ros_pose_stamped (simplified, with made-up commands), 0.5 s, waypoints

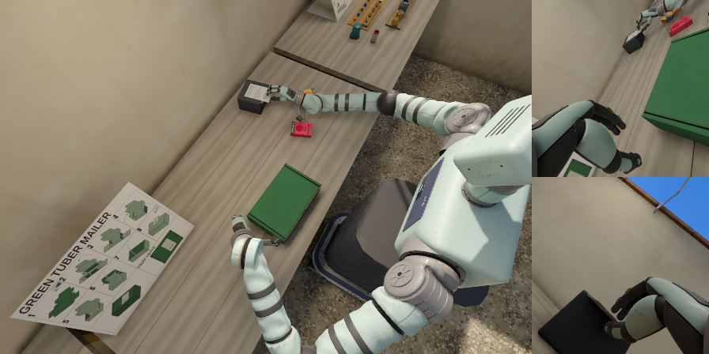R 735 -260 77, 84 16 -52, 51 10 86, 13, tips 13 26 105, 18 52 105, 3 51 105. L 494 302 143, 0 0 -100, -86 50 0, 39, tips 13 -14 105, 18 -65 105, 4 -66 106. Base. Camera 320 385 937, 24 -32 -92, -85 -52 -4
right_pose: {position: {x: 0.7350, y: -0.2598, z: 0.0773}, orientation: {x: 0.555, y: 0.671, z: 0.379, w: 0.314}}
right_gripper: {position: 0.0130}
right_thumb: {thumb_x: 0.0133, thumb_y: 0.0258, thumb_z: 0.1047}
right_index: {index_x: 0.0178, index_y: 0.0518, index_z: 0.1053}
right_middle: {middle_x: 0.0034, middle_y: 0.0509, middle_z: 0.1055}
left_pose: {position: {x: 0.4937, y: 0.3023, z: 0.1428}, orientation: {x: -0.498, y: 0.867, z: 0.001, w: 0.001}}
left_gripper: {position: 0.0392}
left_thumb: {thumb_x: 0.0130, thumb_y: -0.0138, thumb_z: 0.1047}
left_index: {index_x: 0.0176, index_y: -0.0652, index_z: 0.1052}
left_middle: {middle_x: 0.0035, middle_y: -0.0660, middle_z: 0.1056}
base: {forward: 0.0000, left: 0.0000, turn_left: 0.000}

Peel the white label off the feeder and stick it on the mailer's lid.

right_gripper: {position: 0.0000}
right_thumb: {thumb_x: 0.0126, thumb_y: 0.0360, thumb_z: 0.1048}
right_index: {index_x: 0.0178, index_y: 0.0424, index_z: 0.1055}
right_middle: {middle_x: 0.0034, middle_y: 0.0455, middle_z: 0.1049}
left_pose: {position: {x: 0.4937, y: 0.3022, z: 0.1428}, orientation: {x: -0.498, y: 0.867, z: 0.001, w: 0.001}}
left_gripper: {position: 0.0394}
left_thumb: {thumb_x: 0.0132, thumb_y: -0.0135, thumb_z: 0.1048}
left_index: {index_x: 0.0175, index_y: -0.0655, index_z: 0.1059}
